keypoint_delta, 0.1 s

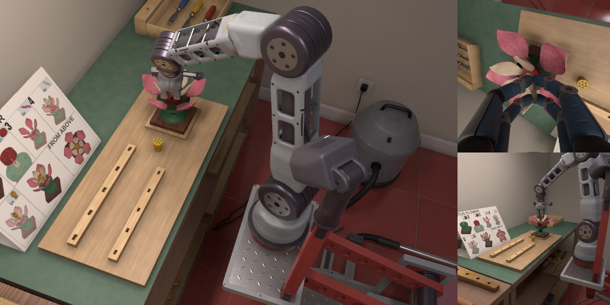R -83 944 990, -1 91 42, -2 42 -91, 0, tips 19 -8 146, 18 6 146, -18 6 146, -18 -8 146. Base. Camera 1147, 7 78 62, 100 -9 0

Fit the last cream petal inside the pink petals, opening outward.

R498501502505503496504502495t500515492i500479488m500483492r500516492 B500500500
